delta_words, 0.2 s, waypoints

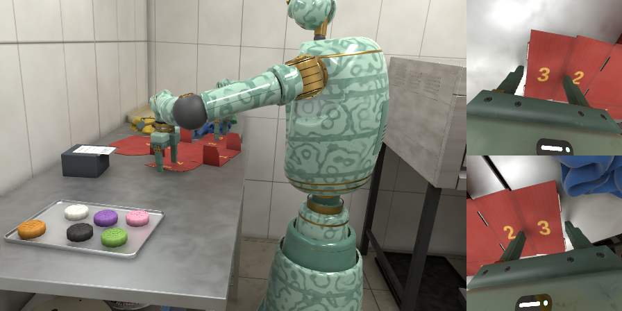R -35 423 1644, -3 100 -7, 37 8 92, 79. L -205 423 1225, 4 100 7, 38 -8 92, 78. Base. Camera 445, 2 30 95, 100 -5 0

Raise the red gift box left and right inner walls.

R left 2 down 1 near 4 tipnear 5 tipleft 2 L right 2 away 5 tipaway 5 tipright 2 B500500500
